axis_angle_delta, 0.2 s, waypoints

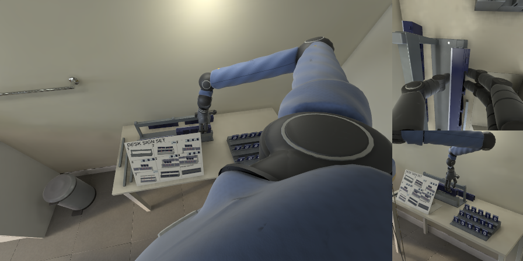R 581 -507 155, 9 -1 -100, -85 52 -8, 27, tips 0 -24 175, 15 26 178, -15 26 178. Base. Head -41 52. Camera 112 -59 955, 46 -40 -79, -65 -76 0

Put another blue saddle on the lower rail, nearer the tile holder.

position: -0.2 0.0 -0.9; rotation: -0.68 -0.21 0.70 0.5; gripper: 1.2; thumb: 0.0 3.1 -1.4; index: 0.0 -2.8 -1.1; middle: 0.0 -2.9 -1.2
base: 0.0 0.0 0.0
head: 0.2 0.0
